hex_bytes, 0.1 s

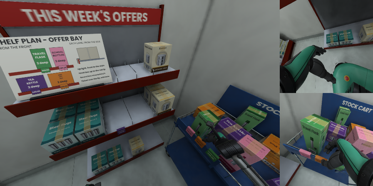R 409 571 282, -17 91 37, 92 1 40, 27, tips 15 25 124, 23 68 125, 7 68 125, -10 40 66, -21 39 60. L -257 803 64, 31 95 -4, 71 -26 -66, 96, tips 15 12 123, 21 -106 124, 4 -106 125, -12 -107 122, -28 -104 102. Base. Head 0 36. Camera 1429, 0 61 79, 100 0 0

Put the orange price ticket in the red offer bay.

7FE8057FD800800800B6F800800800800800800800800800800800800800800800800800800800800800000800800800800800800800800800800800800800800800800800800800800
